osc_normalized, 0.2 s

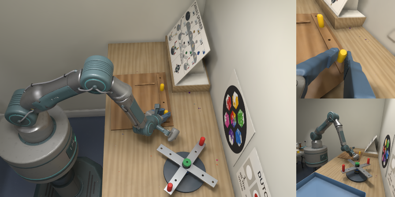R 652 139 49, 49 65 -58, 80 -60 0, 20. Base. Camera 547 -657 1260, 0 60 -80, 100 0 0

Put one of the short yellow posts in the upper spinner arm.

[0.002, 0.000, 0.056, 0.000, 0.000, 0.000, 0.99, 0.000, 0.000, 0.000]
